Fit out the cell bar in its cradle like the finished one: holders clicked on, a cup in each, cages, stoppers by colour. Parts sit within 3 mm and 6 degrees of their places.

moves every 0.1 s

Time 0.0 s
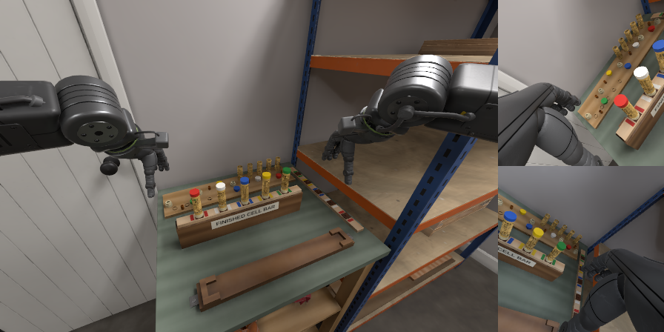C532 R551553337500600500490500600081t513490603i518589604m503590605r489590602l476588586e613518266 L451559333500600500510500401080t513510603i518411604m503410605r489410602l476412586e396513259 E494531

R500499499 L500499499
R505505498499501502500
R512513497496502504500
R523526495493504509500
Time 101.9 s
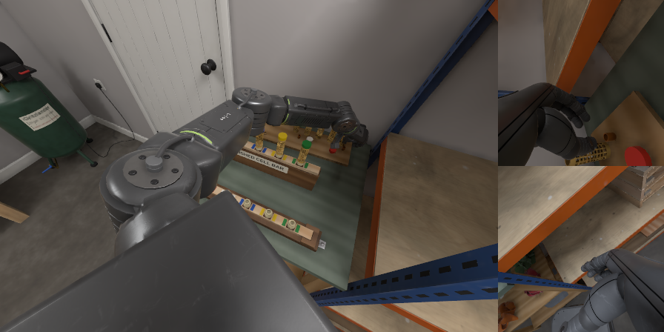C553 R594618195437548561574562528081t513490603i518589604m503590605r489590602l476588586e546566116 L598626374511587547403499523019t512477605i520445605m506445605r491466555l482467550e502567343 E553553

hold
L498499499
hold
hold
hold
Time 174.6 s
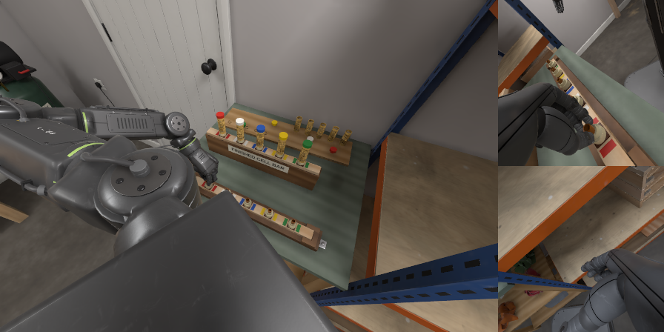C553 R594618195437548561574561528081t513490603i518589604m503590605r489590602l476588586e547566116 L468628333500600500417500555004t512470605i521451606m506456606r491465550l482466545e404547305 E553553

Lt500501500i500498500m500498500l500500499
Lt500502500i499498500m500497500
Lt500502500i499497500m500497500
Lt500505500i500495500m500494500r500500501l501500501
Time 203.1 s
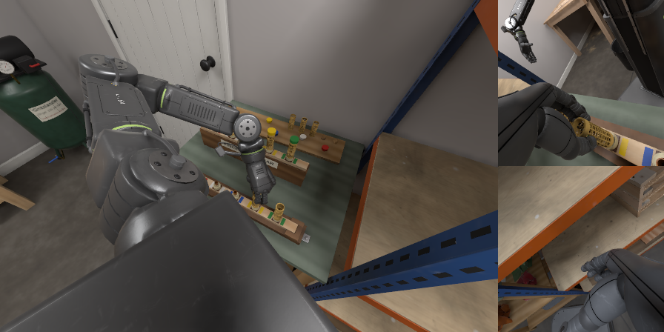C553 R594618195437548561574562528081t513490603i518589604m503590605r489590602l476588586e547566116 L507618314500600500459500591018t513476604i520446605m506445606r492465548l482465543e432548338 E553553

hold
hold
L499501500
L499502500t500494499i500503500m500503499
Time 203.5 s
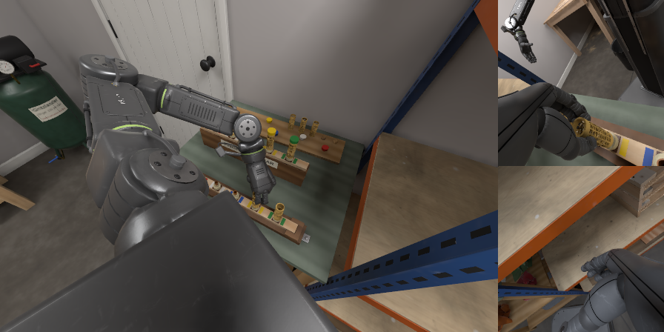C553 R594618195437548561574562528081t513490603i518589604m503590605r489590602l476588586e547566116 L508618314500600500459500591018t512477604i520446605m505446605r492464548l482465543e432548339 E553553

Lt500498500i500501500m500501500
L500501500t500501500i500499500m500499500
Lt500501500i500498500m500499500
Lt500502500i500497500m500498500
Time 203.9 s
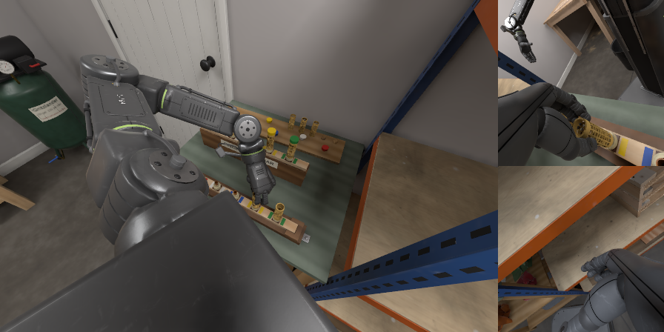C553 R594618195437548561574562528081t513490603i518589604m503590605r489590602l476588586e547566116 L508619314500600500459500591021t512478605i520445606m505445605r492464548l482465543e432548339 E553553

Lt500502500i500497500m500497500
Lt500504500i500496500m500496500
Lt500502500r500500501l500500501
Lr500500503l500502505
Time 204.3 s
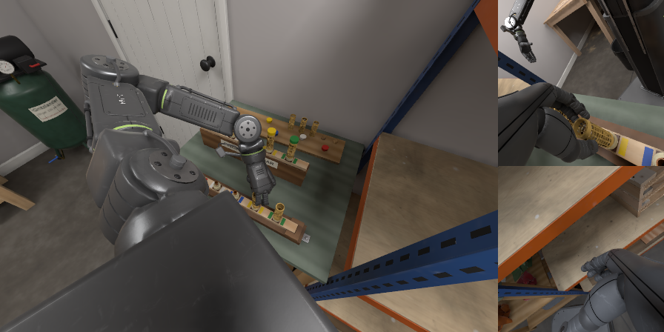C553 R594618195437548561574562528081t513490603i518589604m503590605r489590602l476588586e547566116 L508619314500600500459500591027t512481605i521441606m505441605r492464548l482465543e432548339 E553553

Lr500501503
L499498500r500502506l500501502
L499490500i499500500l501500501
L500478501500499500500t501502500i499498500m500498500r500501504l501500501
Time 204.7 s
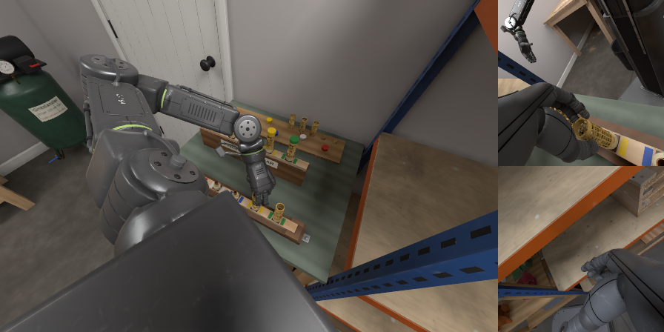C553 R594618195437548561574562528081t513490603i518589604m503590605r489590602l476588586e547566116 L507618314500600500459500591028t512481605i520440606m505441605r492466553l482467547e432547338 E553553

L505465506500494500500l501501502
L510456514500487500500l500500501
L517455524500481500500t500501500l500500501
L523459532500477500500m500499500l500500501
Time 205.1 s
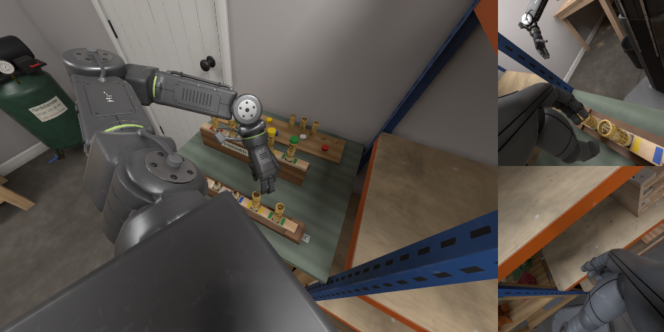C553 R594618195437548561574561528081t513490603i518589604m503590605r489590602l476588586e547566116 L510605318500600501449500586032t513483605i520438606m505439605r492466555l482467549e429544337 E553553

L527464538499476500500
L530468541499476500500l500500501
L531471543500476499500
L532474544501476499500
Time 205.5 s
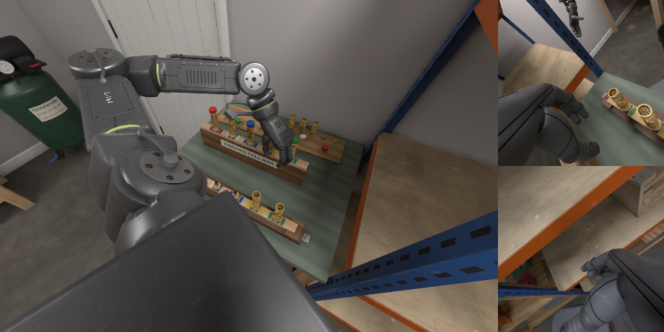C553 R594618195437548561574561528081t513490603i518589604m503590605r489590602l476588586e547566116 L520593331500600500427500568032t513483605i520438606m505438605r492466555l482467550e432545339 E553553

L533478545501476499500
L534481546500476500500
L534487547500476500500
L535493548500475500500e530511514
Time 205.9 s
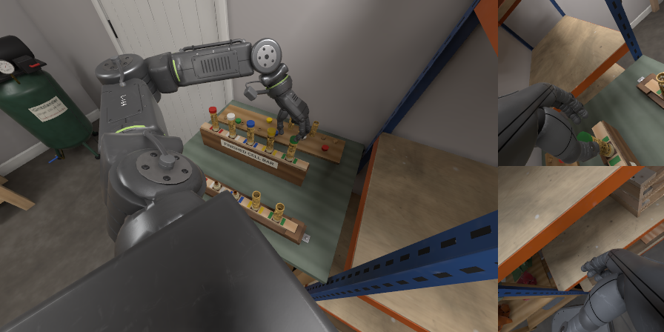C553 R594618195437548561574561528081t513490603i518589604m503590605r489590602l476588586e547566116 L532586347500600499411500545032t513483605i520438606m505438605r492466555l482467550e441550343 E553553

L535501549501475500500
L535507548501476500500
L535512548502476500500
L534515547501476499500
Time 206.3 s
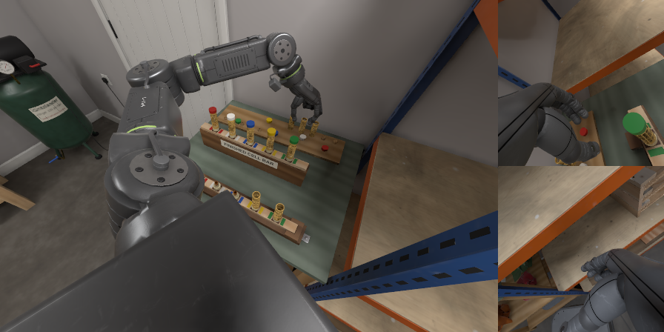C553 R594619195437548561574562528081t513490603i518589604m503590605r489590602l476588586e547566116 L544588363500600499402500518032t513483605i520438606m505438605r492466555l482467550e452554347 E553553

L534518546502476499500
L533520545501476499500
L533523544501476500500
L532525544501475500500
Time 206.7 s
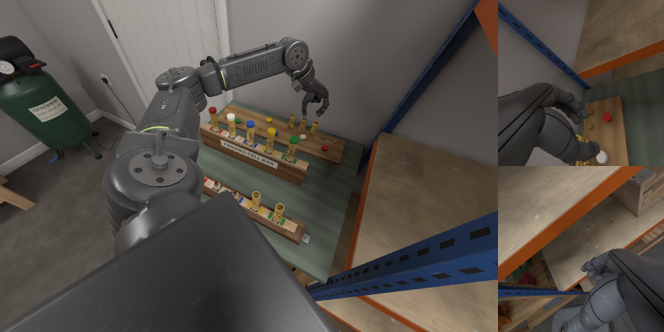C553 R594619195437548561574562528081t513490603i518589604m503590605r489590602l476588586e546566116 L555594379501600499400500490032t513483605i520438606m505438605r492466555l482467550e465559350 E553553

L531528543502475500500e543509502
L530530542502475500500
L529533540502476500500
L526536536502477500500
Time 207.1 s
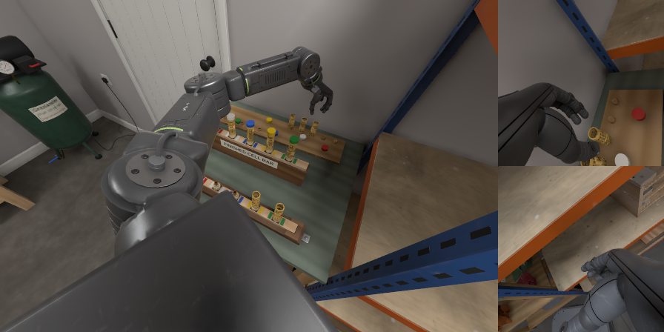C553 R594618195437548561574562528081t513490603i518589604m503590605r489590602l476588586e546566116 L566604394500600499407500462032t513483605i520438606m505438605r492466555l482467550e480562349 E553553

L520535527502481500500
L512530517502485500500
L505520508501491500500
L501510503
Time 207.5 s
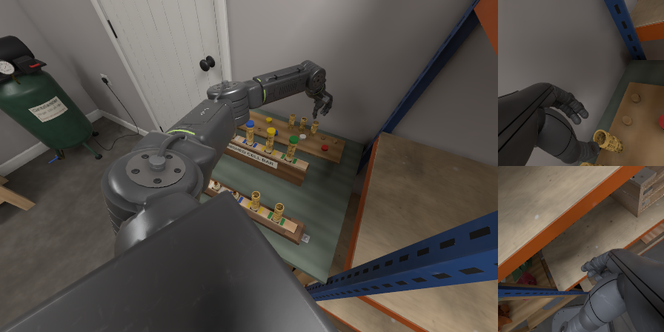C553 R594618195437548561574562528081t513490603i518589604m503590605r489590602l476588586e546566116 L571614401501600499416500445032t513483605i520438606m505438605r492466555l482467550e490565347 E553553

hold
L499500500
L499500500501500500500
hold
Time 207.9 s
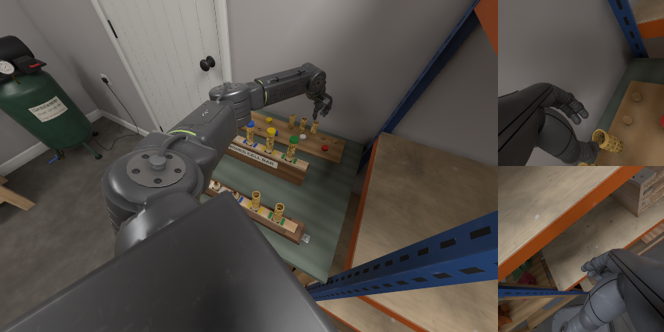C553 R594618195437548561574562528081t513490603i518589604m503590605r489590602l476588586e546566116 L572615402500600500417500444032t513483605i520438606m505438605r492466555l482467550e491566347 E553553

hold
L498510499
L497522499
L498529499
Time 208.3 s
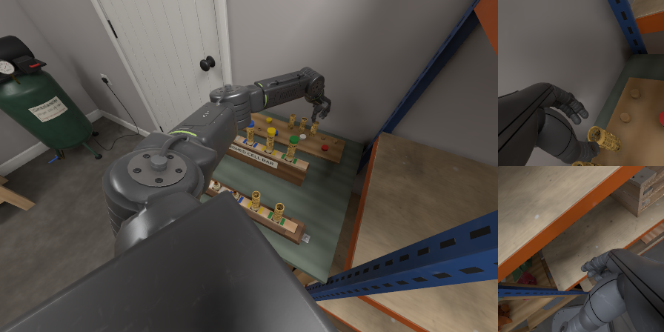C553 R594618195437548561574562528081t513490603i518589604m503590605r489590602l476588586e546566116 L571619402500600500417500444032t513483605i520438606m505438605r492466555l482467550e491567347 E553553

L499527500
L499520499
L499513500
L498506499
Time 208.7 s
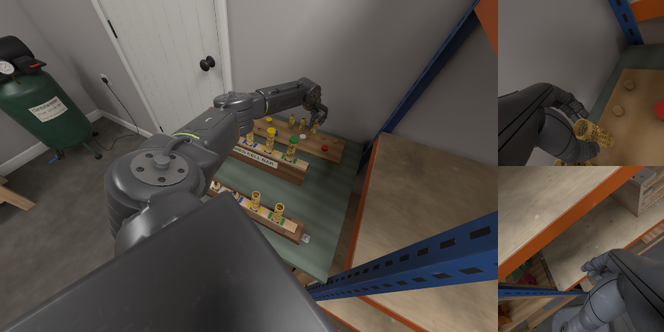C553 R594618195437548561574562528081t513490603i518589604m503590605r489590602l476588586e546566116 L571626402500600500417500444032t513483605i520438606m505438605r492466555l482467550e492571345 E553553

hold
hold
Lt500496500i500504500m500503500
Lt500494500i500506500m500505500
Li500506500m500505500
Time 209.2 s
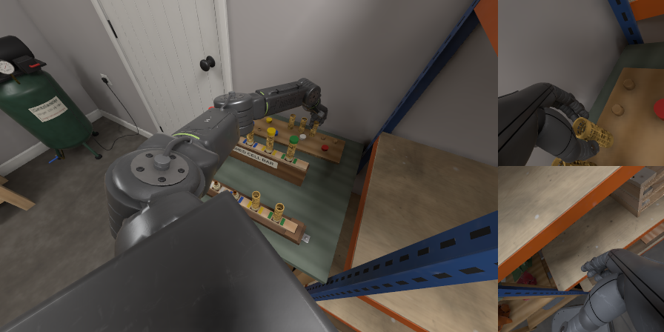C553 R594618195437548561574562528081t513490603i518589604m503590605r489590602l476588586e546566116 L571627402500600500417501444027t513481605i520441606m505440605r492466555l482467550e492571345 E553553

Lt500494500i500506500m500505500
Lt500495500i500506500m500505500
Lt500500499i500502500m500505500
Li500501499m500506499
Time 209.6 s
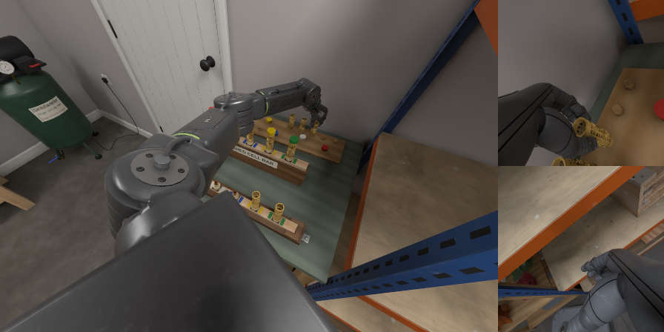C553 R594618195437548561574562528081t513490603i518589604m503590605r489590602l476588586e546566116 L571627402501600500417501444019t513478605i520446606m505445606r492466555l482467550e492571345 E553553

Lt500494499i500504499m500501499
Lt501488498i500506499m500501499r500500498l500499498
Lt500489498l501500498
L499498499t501491498r500500497
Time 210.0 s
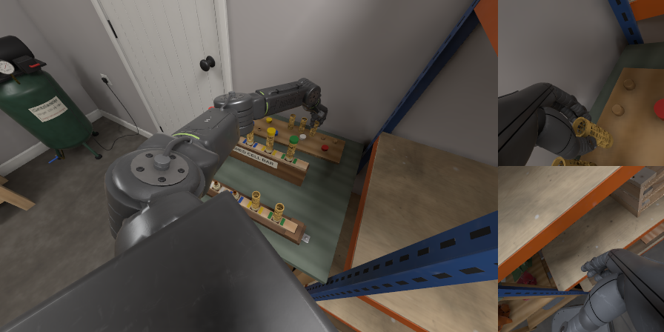C553 R594618195437548561574562528081t513490603i518589604m503590605r489590602l476588586e546566116 L571627402501600500417501444017t512476605i521446606m505445605r492466554l482467548e492571345 E553553

L499489500t501493498m500503499l501500498
L498478499500501501500i498506498r500500498
L494461494500507501500e485483508
L487450488500513500500t502492499r500499498l500500498e473479511
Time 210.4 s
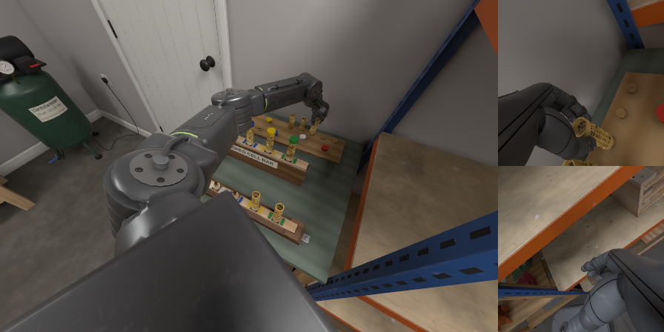C553 R594618195437548561574562528081t513490603i518589604m503590605r489590602l476588586e546566116 L571621401500600500416500446017t512477605i520447606m505446605r492466552l483467547e490568346 E553553

L479444480500518500500t503491498
L472444473500520500500t503490498i499506498m500503499r500499498
L467447468499521500500i499507498r500499498l500499499
L464451465499522500500l500499499
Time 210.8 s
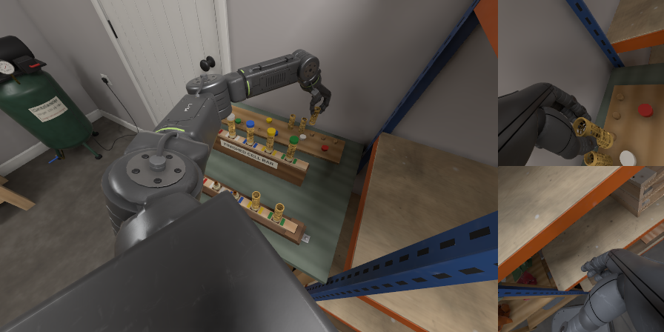C553 R594619195437548561574562528081t513490603i518589604m503590605r489590602l476588586e546566116 L563602393500600501406500465017t513476605i520447606m505446605r492465550l482467545e476561350 E553553

L462455463499522500500r500499498
L460457461499522500500l500499499
L458460459499521500500
L457463458499521501500
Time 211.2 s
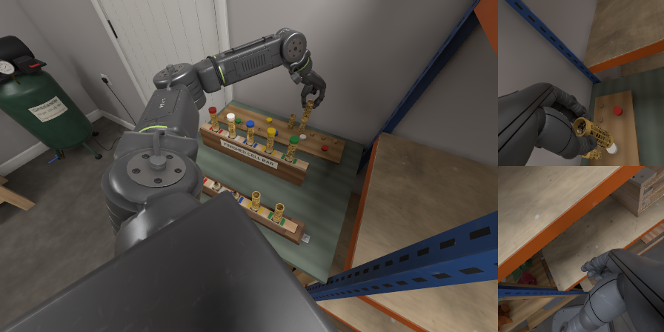C553 R594619195437548561574562528081t513490603i518589604m503590605r489590602l476588586e546566116 L550588381500600501401501490017t513476605i520447606m505446605r492464548l482465544e460556349 E553553

L456466457499521501500
L455470456499522501500
L453475454499522500500
L452481453498522500500
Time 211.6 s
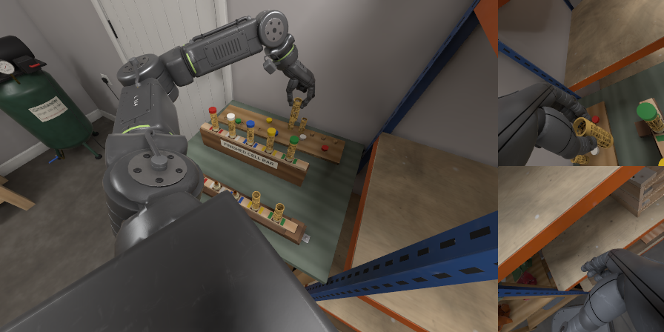C553 R594619195437548561574562528081t513490603i518589604m503590605r489590602l476588586e547566116 L535577366500600502401500514017t513476605i520447606m505446605r492464548l482465544e446550345 E553553

L450489452498522500500
L450496451499522501500
L450504451499521501500e456478470
L451511451499521501500e458482467
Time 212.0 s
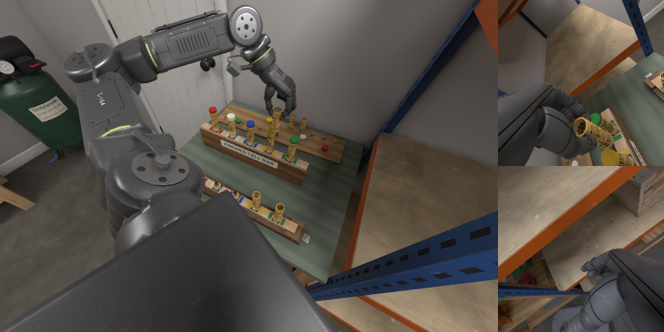C553 R594619195437548561574562528081t513490603i518589604m503590605r489590602l476588586e547566116 L519575350500600502408500538017t513476605i520447606m505446605r492464548l482465544e430543337 E553553

L452518453498521500500e462482465
L454524455498522500500e465484465
L456531457499522500500e472485467
L459537460499521501500e477489471
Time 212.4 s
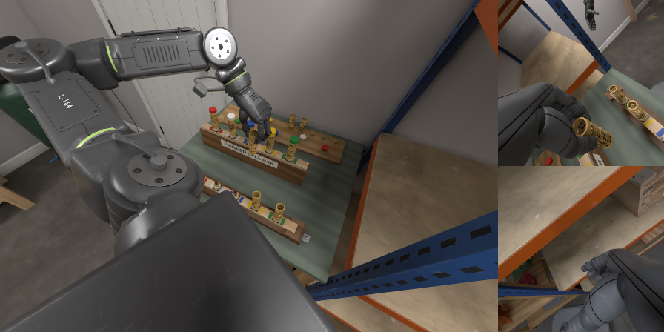C553 R594618195437548561574561528081t513490603i518589604m503590605r489590602l476588586e547566116 L503582335501600501420500560017t513476605i520447606m505446605r492464548l482465544e418537325 E553553

L465545465499521501500
L470550471499521501500
L479550480499519500500
L487546487499516500500
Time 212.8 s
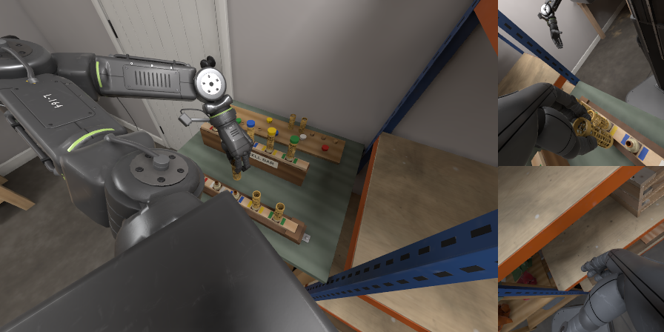C553 R594618195437548561574561528081t513490603i518589604m503590605r489590602l476588586e547566116 L493598324500600500437500578017t513476605i520447606m505446605r492464548l482465544e414535320 E553553

L494536494
L498526497500505501500
hold
L500505499
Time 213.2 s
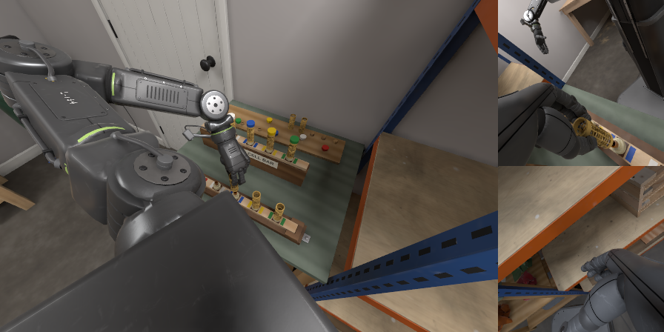C553 R594618195437548561574561528081t513490603i518589604m503590605r489590602l476588586e547566116 L491609322500600500444500583017t513476605i520447606m505446605r492464548l482465544e416536323 E553553

L500501500
hold
hold
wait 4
L500507500
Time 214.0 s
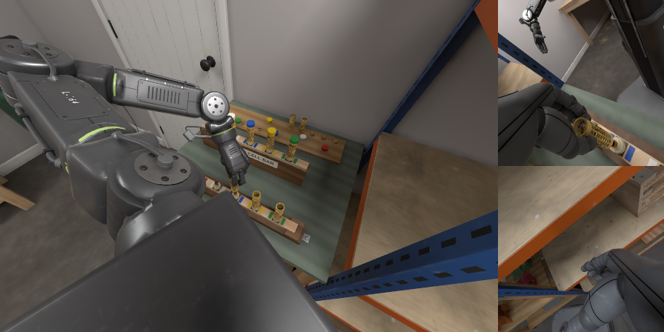C553 R594618195437548561574561528081t513490603i518589604m503590605r489590602l476588586e547566116 L491609323500600500444500583017t513476605i520447606m505446605r492464548l482465544e416536323 E553553

L500514500
L500519500
L500517501
L500513500
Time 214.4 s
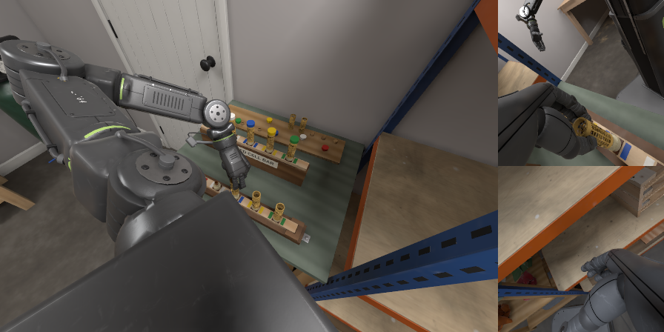C553 R594618195437548561574561528081t513490603i518589604m503590605r489590602l476588586e547566116 L491615323500600500444500583017t513476605i520447606m505446605r492464548l482465544e418537325 E553553

L500509500
L500507499
L500506500
L500504500
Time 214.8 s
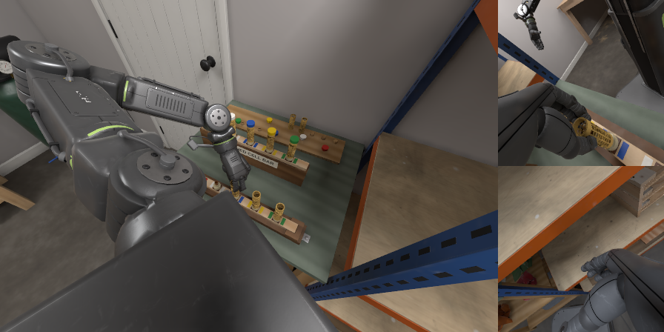C553 R594618195437548561574561528081t513490603i518589604m503590605r489590602l476588586e547566116 L491618323500600500444500583017t513476605i520447606m505446605r492464548l482465544e419538327 E553553

hold
hold
hold
L500501500500500499500
L500502500t501493498i499506498m500502499
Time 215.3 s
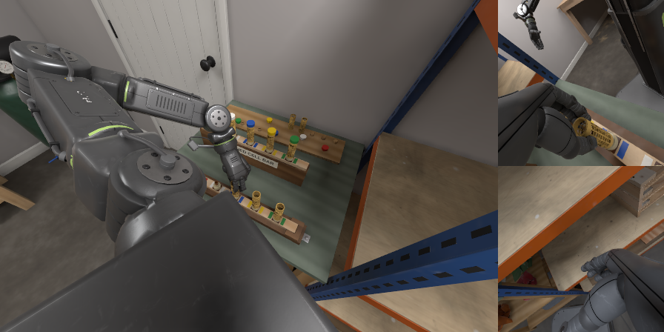C553 R594618195437548561574561528081t513490603i518589604m503590605r489590602l476588586e547566116 L491618323500600500444500583017t513476605i520447606m505446605r492464548l482465544e419538327 E553553

Lt500498500i500502500m500501500
Lt500501500i500499500m500499500
L499501499t500501500i500498500m500498500
Lt500501500i500498500m500498500
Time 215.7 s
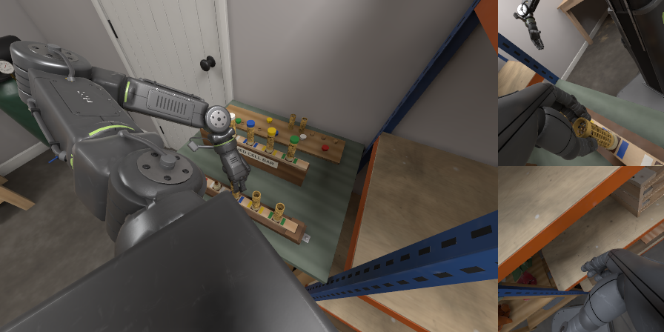C553 R594618195437548561574561528081t513490603i518589604m503590605r489590602l476588586e547566116 L491619323501600500444500583021t513478605i520445606m505445605r492464548l482465544e419538327 E553553

Lt500502500i500497500m500497500
L500499500t500505500i500494500m500495500r500500501l500500501
Lt500504500m500496500l500502502
Lt500502500i499497500r500502505l501502503
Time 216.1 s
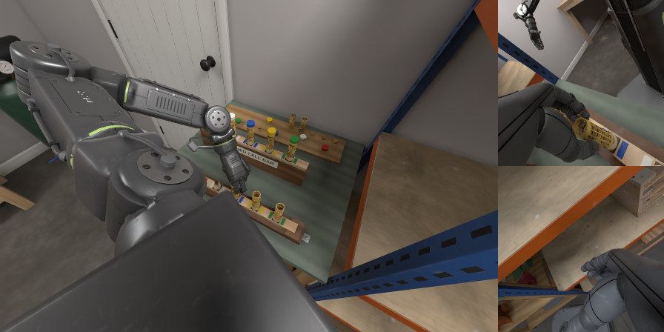C553 R594618195437548561574561528081t513490603i518589604m503590605r489590602l476588586e547566116 L491618323500600500444500583029t512482605i520440606m505440605r492465549l482466545e419538327 E553553

L500500500l500501502
Lr500500503l500500502
Lr499499503
L500498500r500500502l500500501
L500490500r500501502l500500501
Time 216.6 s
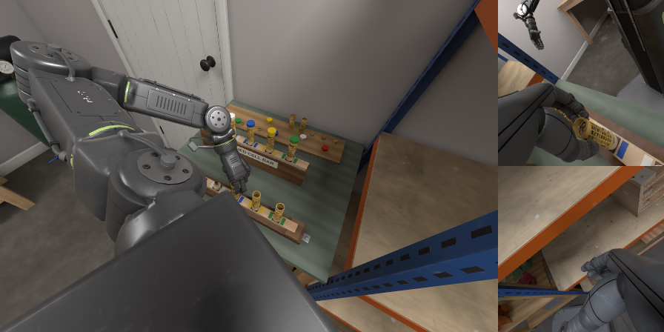C553 R594618195437548561574561528081t513490603i518589604m503590605r489590602l476588586e547566116 L491618323500600500444500583029t512482605i520439606m505440605r492465554l482467547e419538327 E553553

L500478500500499500500t500501500i500499500m500499500r500500501l500500501
L503463504500493500500m500498500r500500501l500500501
L508451510500487500500l500500501
L517449521500481500500l500500501
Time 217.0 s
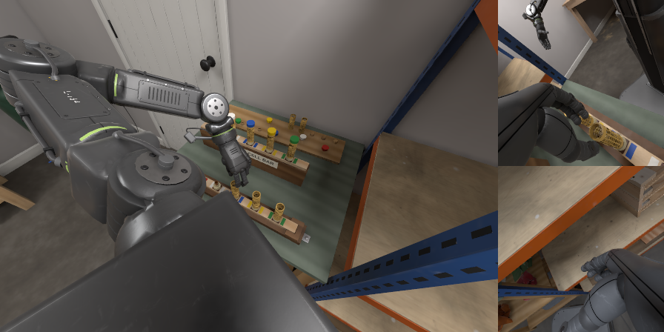C553 R594618195437548561574561528081t513490603i518589604m503590605r489590602l476588586e547566116 L492608324500600500439500579031t512483605i520439606m505438605r492466555l482467548e416536323 E553553

L525453531500478500500l501500502
L533461540500477500500l501500501
L538468545500476500500
L540475548500476500500
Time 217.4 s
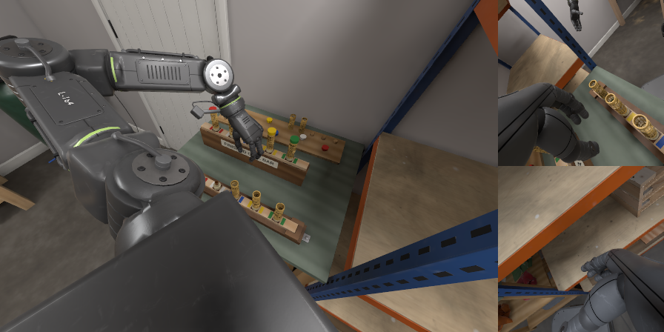C553 R594618195437548561574561528081t513490603i518589604m503590605r489590602l476588586e547566116 L502593336500600500420500561032t512483605i520439606m505438605r492466555l482467550e418537326 E553553

L541481550500476499500
L542487551500476499500
L543491551500476499500
L543497551500475499500
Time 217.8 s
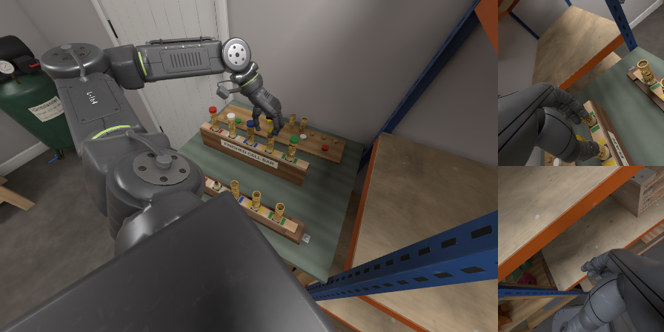C553 R594618195437548561574561528081t513490603i518589604m503590605r489590602l476588586e547566116 L516588353500600499407500536032t512483605i520439606m505438605r492466555l482467550e428542335 E553553

L543501552501475499500
L543507552501475500500
L542511551501476500500e542519522
L542516550501476500500
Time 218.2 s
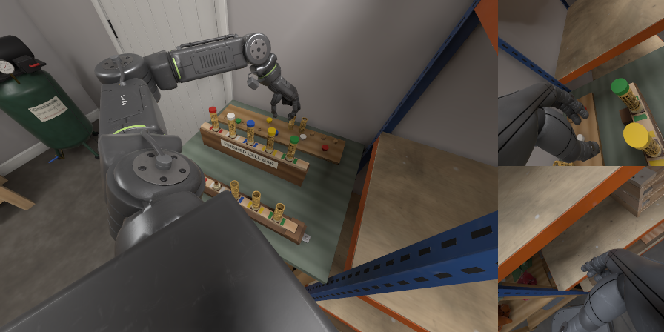C553 R594618195437548561574562528081t513490603i518589604m503590605r489590602l476588586e547566116 L530590371500600499400500509032t512483605i520439606m505438605r492466555l482467550e441550344 E553553

L541518549502476499500
L541522548502476499500
L540524548502476500500
L539527547501476500500
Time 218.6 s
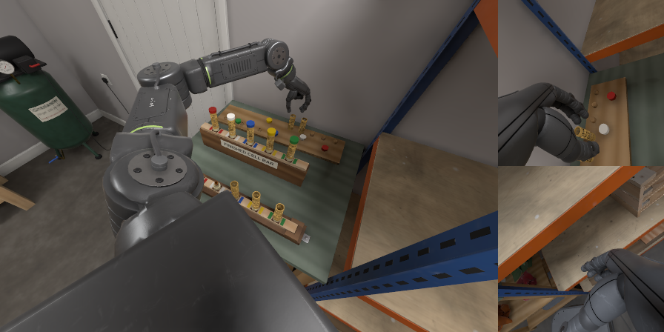C553 R594619195437548561574562528081t513490603i518589604m503590605r489590602l476588586e547566116 L544597388500600499402500481032t512483605i520439606m505438605r492466555l482467550e457556349 E553553

L538530546501476500500
L535533542501476500500e553513502
L531535537502478500500e551511499
L523532528502481500500
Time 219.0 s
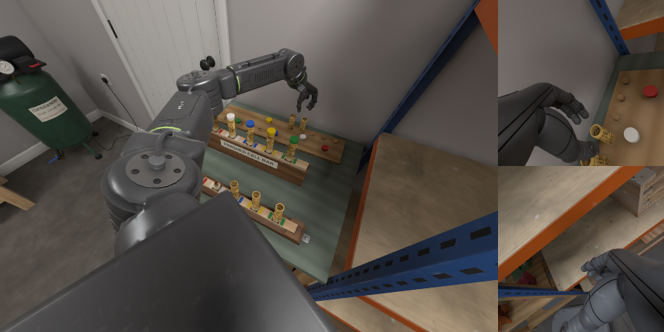C553 R594618195437548561574562528081t513490603i518589604m503590605r489590602l476588586e546566116 L556607403500600498411499455032t512483605i520438606m505438605r492466555l482467550e475561350 E553553

L516527518502486500500
L508518509502491500500
hold
L500503501
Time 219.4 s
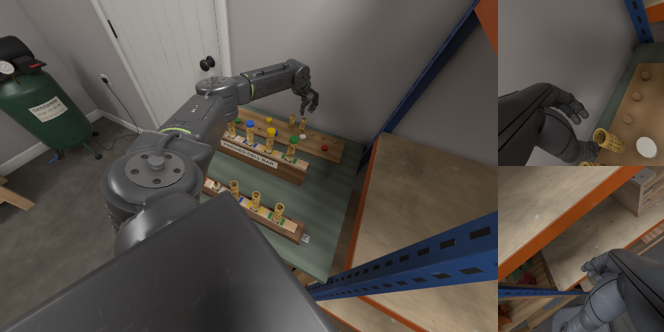C553 R594618195437548561574562528081t513490603i518589604m503590605r489590602l476588586e546566116 L560615407500600500417500444032t512483605i520438606m505438605r492466555l482467550e483563349 E553553

hold
hold
L499511498
L499522498
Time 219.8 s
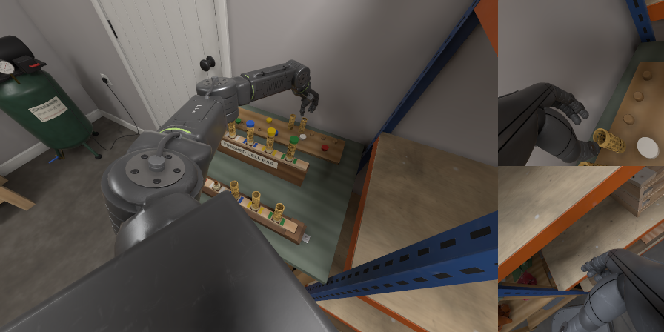C553 R594618195437548561574562528081t513490603i518589604m503590605r489590602l476588586e546566116 L560616408500600500417500444032t512483605i520438606m505438605r492466555l482467550e483564349 E553553

L499530498
L499528499
L499520499
L499512499
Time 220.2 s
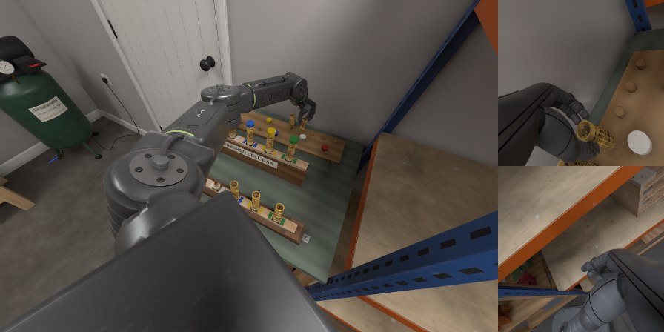C553 R594618195437548561574562528081t513490603i518589604m503590605r489590602l476588586e546566116 L560625407500600500417500444032t512483605i520438606m505438605r492466555l482467550e485568347 E553553

L499506499
L499502499
hold
Lt500495500i500505500m500503500
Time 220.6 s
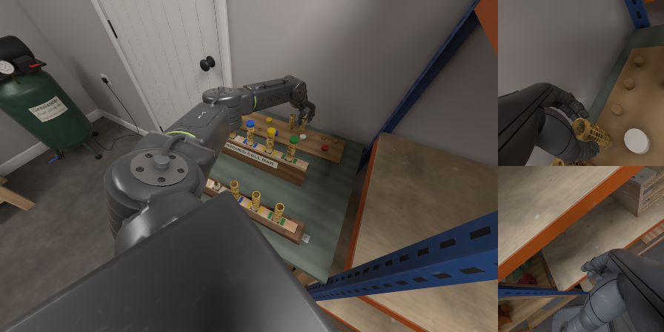C553 R594618195437548561574562528081t513490603i518589604m503590605r489590602l476588586e546566116 L560627407500600500417500444032t512483605i520438606m505438605r492466555l482467550e486569347 E553553

Lt500493500i500508500m500505500
Lm500505500
Lt500494499i500508499m500505499
Lt500494499i500508499m500505500
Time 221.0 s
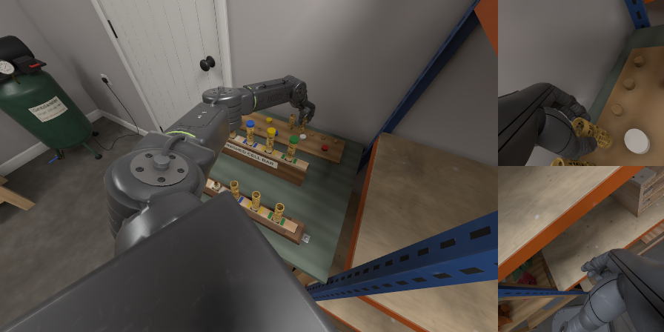C553 R594618195437548561574562528081t513490603i518589604m503590605r489590602l476588586e546566116 L560627407500600500417500444020t512477605i520446606m505443605r492466555l482467550e485569347 E553553

Lt500499499i500502499m500505500
Lt501497499i500503499m501500500
Lt502491498i499504499m500501499r500500499l500500499
L499498499t501489498i499505499r500500497l500500498
